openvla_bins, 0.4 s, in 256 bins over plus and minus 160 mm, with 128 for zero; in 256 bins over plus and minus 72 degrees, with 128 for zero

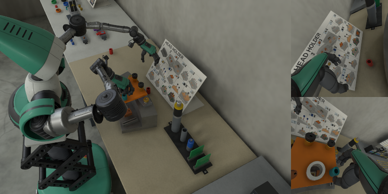R -116 -24 1301, 4 69 73, 100 1 -6, 41, tips 15 18 124, 24 75 125, 7 75 125, -10 39 64, -21 38 58. L 26 -226 1552, 1 68 74, -94 -24 23, 68, tips 15 -5 124, 24 -89 126, 6 -88 126, -10 -40 66, -21 -38 59. Base. Camera 1168, -1 -67 -74

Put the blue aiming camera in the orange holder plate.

154 155 98 128 125 126 135 128 126 128 128 130 128 128 130 128 128 128 129 128 129 129 128 128 128 128 128 128 181 128 128 128 128 128 128 128 128 128 128 128 128 128 128 128 128 128 128
